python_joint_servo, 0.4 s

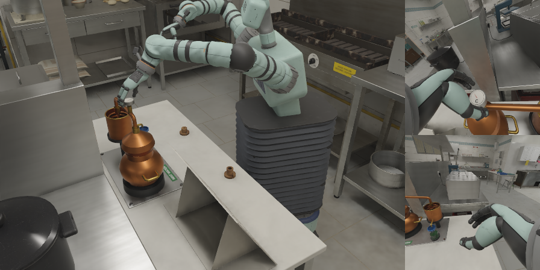R joints 136 105 -102 124 -93 51 -119, 501 -222 382, 11 66 -74, 99 -17 0, 34, tips 12 16 105, 18 62 105, 3 62 105. L joints 135 66 -112 79 -115 79 -105, 686 279 367, 26 -25 -93, -64 -77 3, 55, tips 13 -5 104, 18 -73 105, 4 -73 106. Torso joints 155. Base. Camera 596 1429 927, -12 -83 -54, -99 17 -3
right.servo_j([2.380, 1.839, -1.774, 2.169, -1.617, 0.885, -2.069])
right.gripper.move(0.034)
right.move_thumb(0.012, 0.016, 0.105)
right.move_index(0.018, 0.062, 0.105)
right.move_middle(0.003, 0.062, 0.105)
left.servo_j([2.359, 1.156, -1.946, 1.376, -1.999, 1.386, -1.835])
left.gripper.move(0.055)
left.move_thumb(0.013, -0.005, 0.104)
left.move_index(0.018, -0.073, 0.105)
left.move_middle(0.004, -0.073, 0.106)
torso.move(0.155)
base.move(0.000, 0.000, 0.000)

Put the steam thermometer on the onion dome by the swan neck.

right.servo_j([2.381, 1.839, -1.773, 2.171, -1.620, 0.887, -2.066])
right.move_index(0.018, 0.063, 0.105)
left.servo_j([2.476, 1.250, -1.960, 1.447, -2.005, 1.478, -1.909])
left.gripper.move(0.056)
left.move_index(0.018, -0.074, 0.105)
